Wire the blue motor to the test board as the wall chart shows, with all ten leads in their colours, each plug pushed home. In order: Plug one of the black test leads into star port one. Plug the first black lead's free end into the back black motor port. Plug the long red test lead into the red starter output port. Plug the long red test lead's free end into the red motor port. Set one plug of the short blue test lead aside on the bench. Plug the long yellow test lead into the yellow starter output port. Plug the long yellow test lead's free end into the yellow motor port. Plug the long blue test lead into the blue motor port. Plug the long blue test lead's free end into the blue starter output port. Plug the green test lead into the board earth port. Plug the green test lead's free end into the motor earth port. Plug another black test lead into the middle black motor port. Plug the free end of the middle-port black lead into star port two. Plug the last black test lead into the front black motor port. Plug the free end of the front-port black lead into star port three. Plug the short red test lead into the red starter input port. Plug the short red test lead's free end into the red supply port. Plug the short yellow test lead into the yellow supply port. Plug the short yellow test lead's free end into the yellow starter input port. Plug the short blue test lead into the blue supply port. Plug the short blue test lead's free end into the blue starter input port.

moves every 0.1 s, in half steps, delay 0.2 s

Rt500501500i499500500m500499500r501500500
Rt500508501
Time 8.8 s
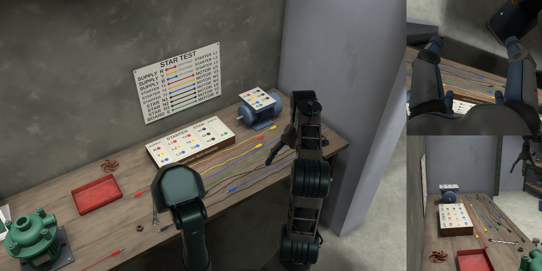C541 R566730476500600500400500492160t500407658i593500658m500593658r407500658e556674405

Rt500510502i496500501m500482506r504500501
Rt500511502i495500501m500482506r505500501
Rt500512501i495500501m500482505r505500501
Rt500511500i495500501m500481504r505500501
Rt500510499i495500500m500481502r505500500
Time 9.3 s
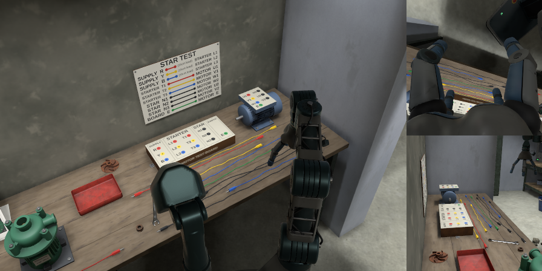C541 R566730476500600500400500492145t500417659i590500658m500581662r410500658e556674405

Rt500511498i495500500m500481501r505500500
Rt500510498i495500500m500481500r505500500
Ri494500500m500481499r506500500
Ri493500500m500482498r507500500
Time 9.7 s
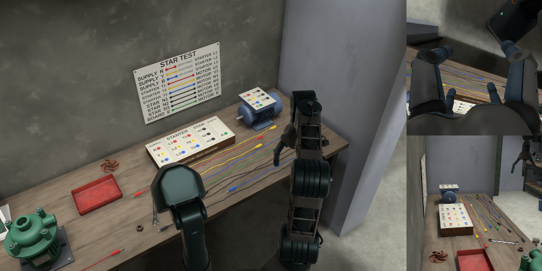C541 R566730476500600500400500492108t500432659i583500659m500559665r417500659e556674405

Ri493500500m500482497r507500500
Ri493500500m500482496r507500500
Ri493500500m500482495r507500500
R500494500i494500499m500483494r506500499
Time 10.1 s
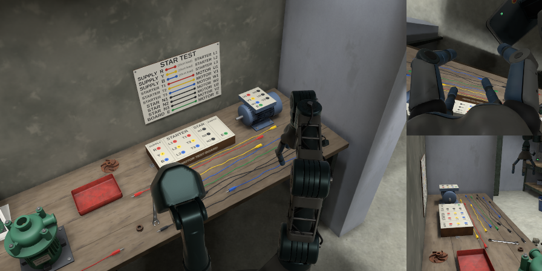C541 R566730476500600500400500492080t500438657i575500659m500537664r425500659e556674405

R500480500i494500499m500483493r506500499e500482500
R500464500i494500499m500484492r506500499e500464500
R500456500i495500499m500484491r505500499e500454500
R500460500m500485491e500456500
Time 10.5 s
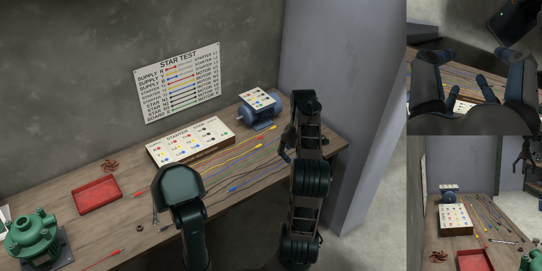C541 R566728476500600500400500492058t500438657i567500659m500515657r433500659e556673405

R500472500m500486490e500468500
R500488500m500486489e500486500
Rm500487488
Rm500488488
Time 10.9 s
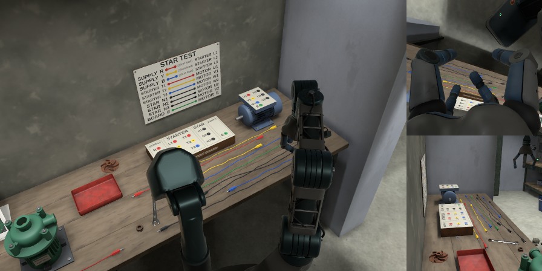C541 R566720476500600500400500492040t500438657i563500658m500497647r437500658e556664405

Rm500490489
Rm500493490
Rm500496492 B501500499
Rm500497494 B503500494
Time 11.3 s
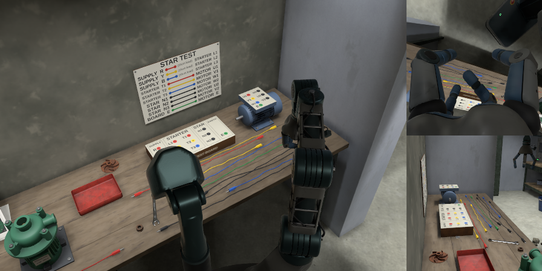C541 R566720476500600500400500492025t500438657i563500658m500482633r437500658e556664405

Rm500498494 B508500486
Rm500498494 B513500476
R502502501m500499494 B518499467
Rm500499494 B523499459
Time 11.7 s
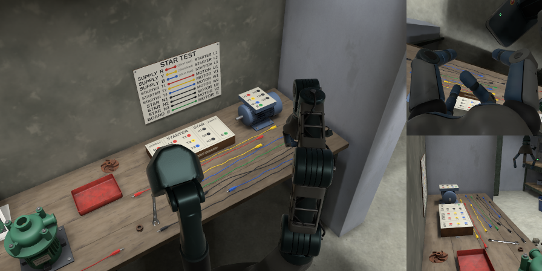C541 R568720476500600500400500494020t500438657i563500658m500477624r437500658e557664406

R503500500m500499494 B528499453
Rm500499494 B531499447
Rm500500494 B535498439
Rm500500494 B538498433
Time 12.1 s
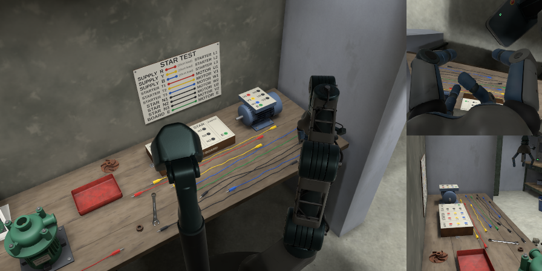C541 R582720480500600500400500506019t500438657i563500658m500476616r437500658e563664412

Rm500500494 B541497430
Rm500500494 B543497426
R501500498m500500494 B545497423
Rm500501494 B546497422
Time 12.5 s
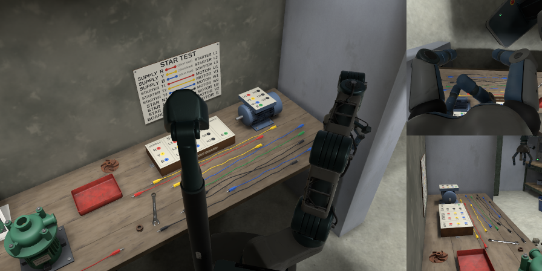C541 R606720483500600500403500526018t500438657i563500658m500475609r437500658e574664420

Rm500501494 B547496420
Rm500501495 B547496420
B546496422
B544497425
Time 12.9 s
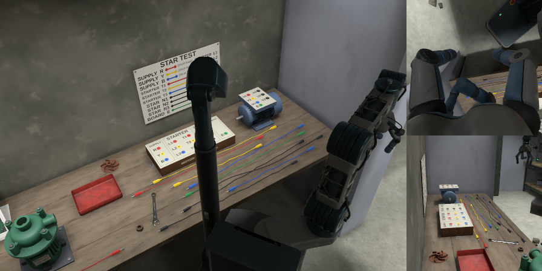C541 R636720479500600500412500548019t500438657i563500658m500476601r437500658e589664426

B543497428
B541497431
B538497434
B534497441
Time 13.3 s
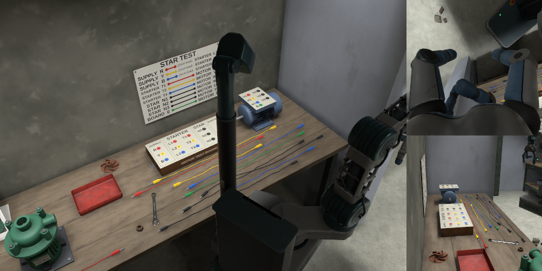C541 R663720470500600500426500568019t500438657i563500658m500477598r437500658e604664429

B531498448
B527498456
B523499462
R500498500 B518499470
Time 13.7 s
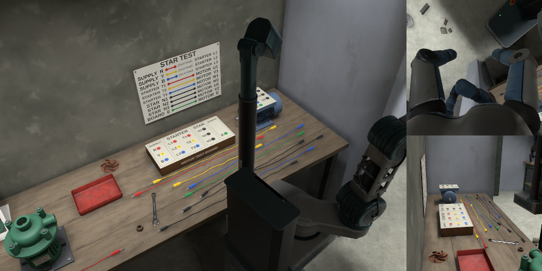C541 R682720457500600500441500580019t500438657i563500658m500477598r437500658e617664428

R499498502 B513499478
B508499485
R499498502
R499500502 B501499501
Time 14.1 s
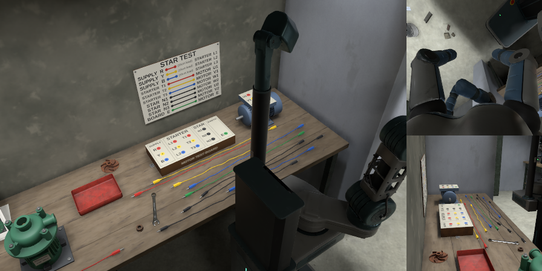C541 R692720450500600500449500586019t500438657i563500658m500477598r437500658e624664427

B500499508
B501499516
B502499523
B502499530
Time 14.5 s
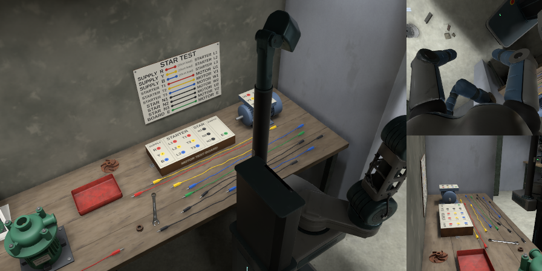C541 R692720451500600500449500586019t500438657i563500658m500477598r437500658e625664428

B502499537
R499498502 B503499543
B504499549
B504499554
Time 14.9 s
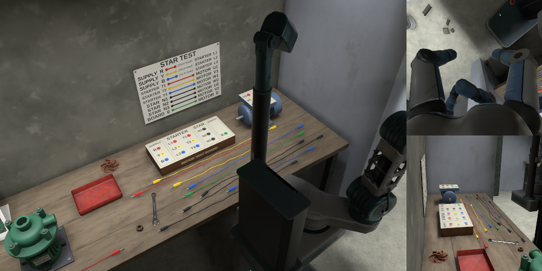C541 R691720462500600500441500581019t500438657i563500658m500477598r437500658e626664434

B505499560
B505499564
R500500503 B506499570
B506500574
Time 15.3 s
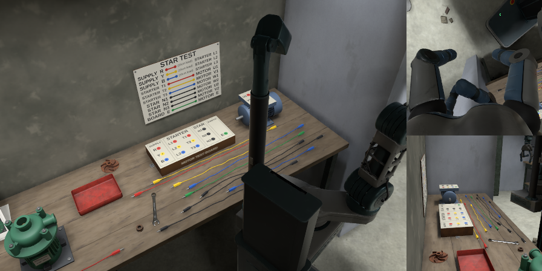C541 R686720483500600500429500570019t500438657i563500658m500477598r437500658e626664444

B506500578
B506500580
B507500582
B507500584
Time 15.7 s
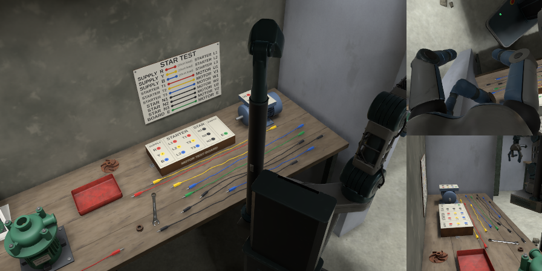C541 R675720509500600500415500553019t500438657i563500658m500477598r437500658e624664459

B507500586
B507499587
B508499587
B508499586
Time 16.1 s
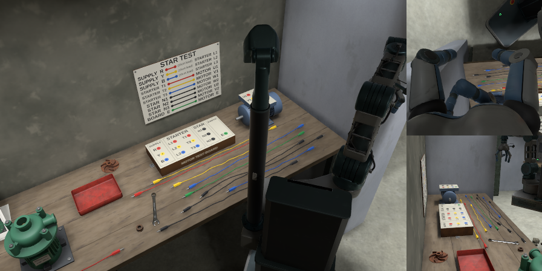C541 R655720535500600500405500531019t500438657i563500658m500477598r437500658e619664474

B507499586
B507499584
B507499581
B507499579
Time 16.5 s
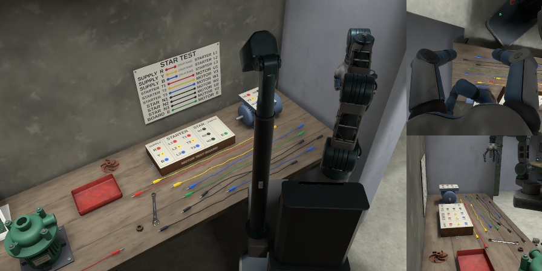C541 R628720556500600500400500506019t500438657i563500658m500477598r437500658e609664488

B506499576
B506499571
B506499566
B506499561
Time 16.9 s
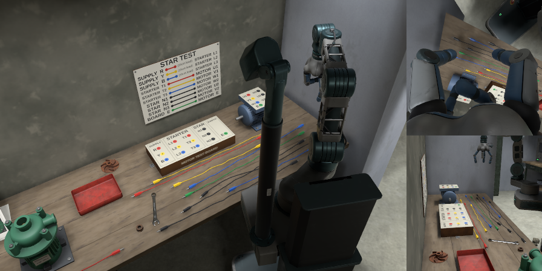C541 R600720569500600500402500483019t500438657i563500658m500477598r437500658e597664497

B506499556
R501500498 B505499550
B504499545
B504499538
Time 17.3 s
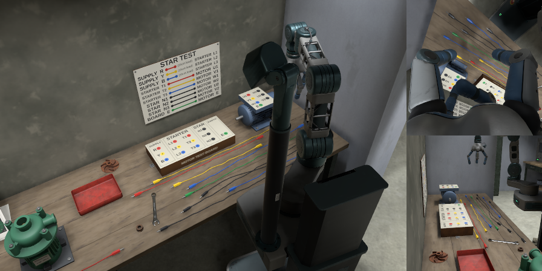C541 R576720574500600500406500465019t500438657i563500658m500477598r437500658e587664503

B504499530
B503498523
B502498517
R503500500 B501498510
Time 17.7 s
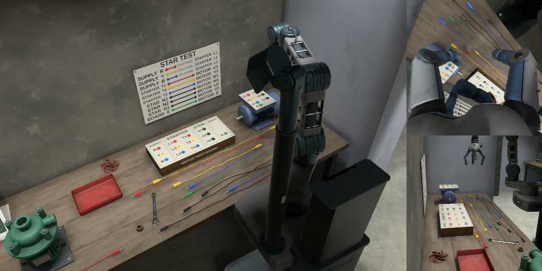C541 R561720575500600500411500454019t500438657i563500658m500477598r437500658e579664506

hold
hold
hold
hold
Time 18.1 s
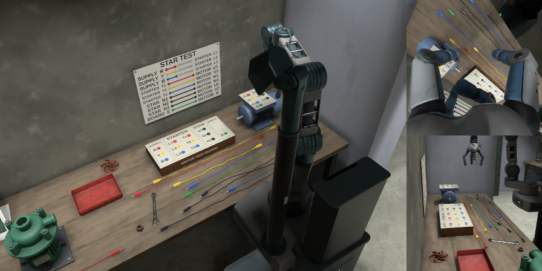C541 R556720575500600500413500451019t500438657i563500658m500477598r437500658e577664507

hold
Rt500517500i485500500r515500500 B500500500
Rt500522501i492500503r508500503
Rt500521500i493500503r507500503
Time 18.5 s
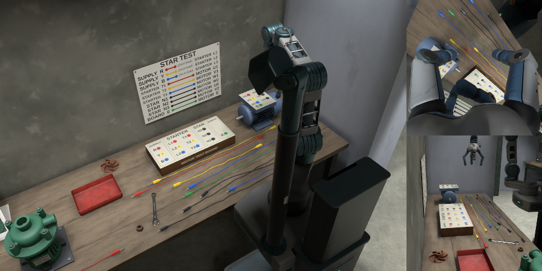C541 R557720575500600500413500451019t500438657i563500658m500477598r437500658e577664507

Rt500513499i492500502r508500502
Ri489500501r511500501
Ri488500500r512500500
Rt500501500i488500500r512500500
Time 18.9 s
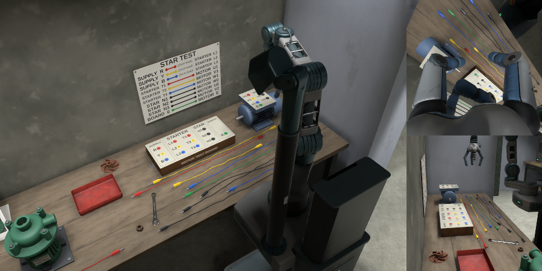C541 R557720575500600500413500451000t500463658i552500660m500477598r448500660e577664507

Ri488500499r512500499
Ri488500499r512500499
Ri488500498r512500498
Ri488500498r512500498
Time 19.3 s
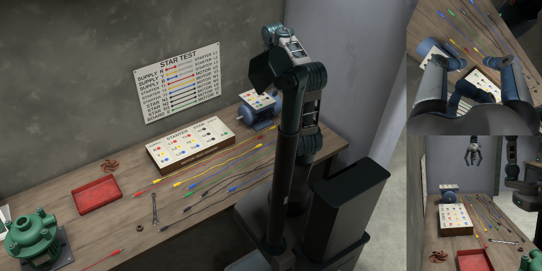C541 R557720575500600500413500451000t500465657i537500660m500477598r463500660e577664507

Ri490500498r510500498
R500500500500502500500
R493502499500508500500e487498497
R486506498500516500500e483498496
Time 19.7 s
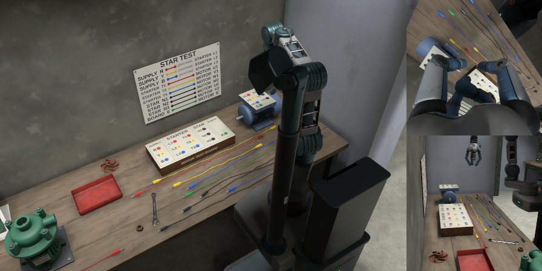C541 R557720575500600500413500451000t500465657i523500658m500477598r477500658e577664507

R476508498500526500500
R473510498500534500500
R470512498500536500500
R467512499500538500500
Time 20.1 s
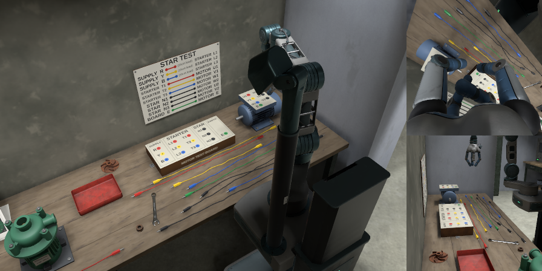C541 R554721575500600500408500462000t500465657i520500658m500477598r480500658e575663506

R467512496500538500500
R469512497500538500500
R469512497500538500500
R469514497500536500500
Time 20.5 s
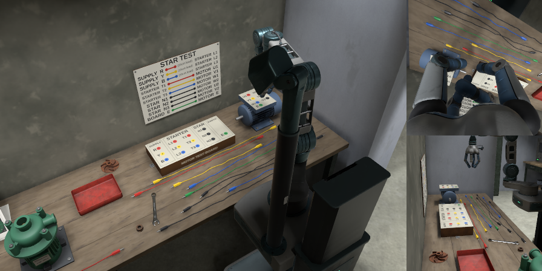C541 R547724574500600500401500489000t500465657i520500658m500477598r480500658e571663506

R469514497500536500500
R469512497500538500500
R469512497500538500500
R469512497500536500500
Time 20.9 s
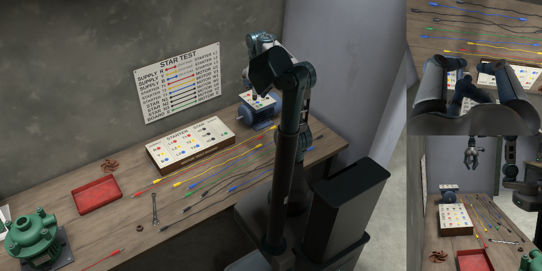C541 R540727574500600500401500516000t500465657i520500658m500477598r480500658e567663507

R469512497500536500500
R467512499502538501500
R469512497502538501500
R469512497500536500500
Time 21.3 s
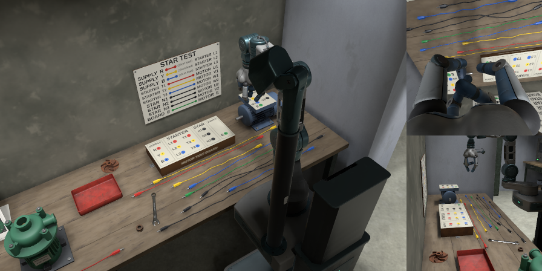C541 R534729573500600500410501543000t500465657i520500658m500477598r480500658e563663508

R469514497500536500500
R470514498500538500500
R470512498500538500500
R469512497500538500500
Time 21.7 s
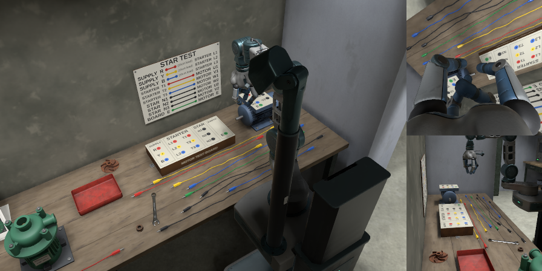C541 R527732573500600500425500566000t500465657i520500658m500477598r480500658e559663508

R469512497500538500500
R469512497500536500500
R469512497502536501500
R469512497502538501500
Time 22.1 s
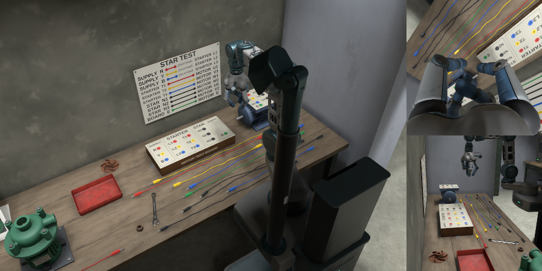C541 R520735572501600500447500585000t500465657i520500658m500477598r480500658e555664509

R469512497500538500500
R467512499500536500500
R467514499500536500500
R469512497502538501500
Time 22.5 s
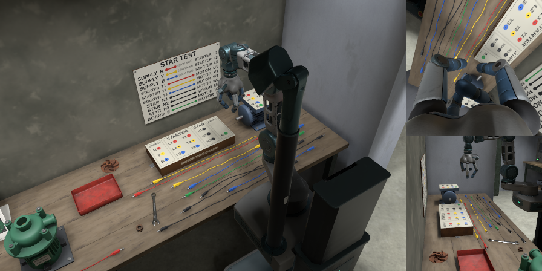C541 R513737572500600500473500596000t500465657i520500658m500477598r480500658e550664510

R470512496502538501500
R471512497500534500500
R482508500500522500500
R494502501
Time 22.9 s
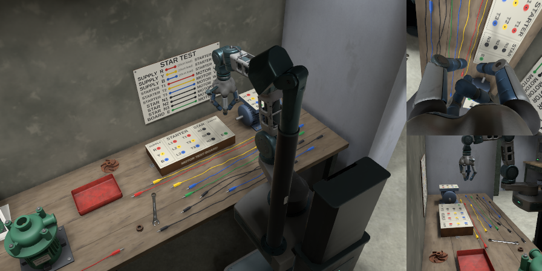C541 R507740571500600500500500600000t500465657i520500658m500477598r480500658e545664511

hold
hold
R487506500499514502500
R473510498499530502500
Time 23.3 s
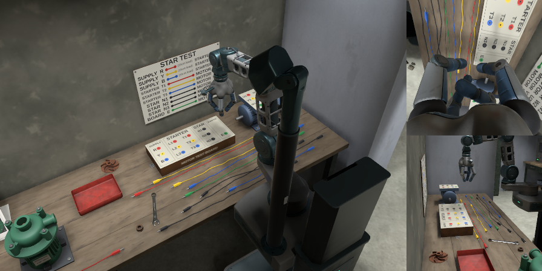C541 R504741571500600500510500599000t500465657i520500658m500477598r480500658e543664511

R467512499500538500500
R469514497500538500500
R469514497500538500500
R469512497500538500500
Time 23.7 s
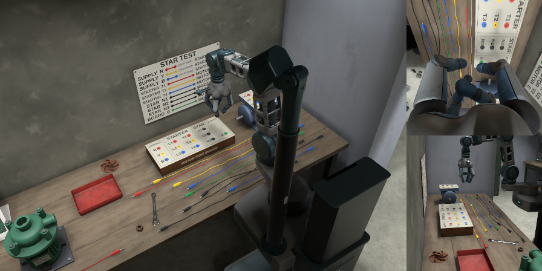C541 R500743571500600500528500596000t500465657i520500658m500477598r480500658e540665512

R469512497500538500500
R469512497502536501500e482504506
R469514497500536500500e482506506
R470512498500538500500e478506505
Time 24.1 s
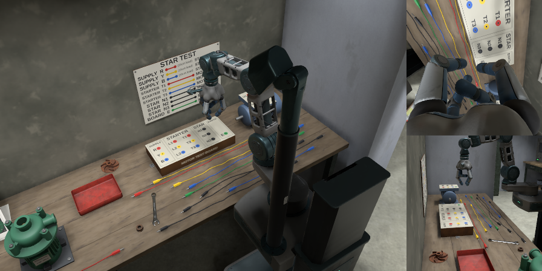C541 R493746570500600499554500584000t500465657i520500658m500477598r480500658e535666513

R469512497500538500500e476504504
R469512497500538500500
R469512497500536500500
R469514497502536501500
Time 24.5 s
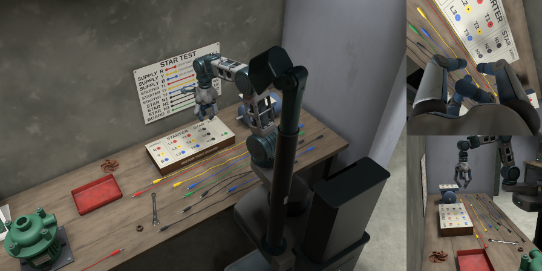C541 R486748570500600500575500566000t500465657i520500658m500477598r480500658e530667515

R469512497502538501500
R470512498500538500500
R470512498500538500500
R469514497500536500500
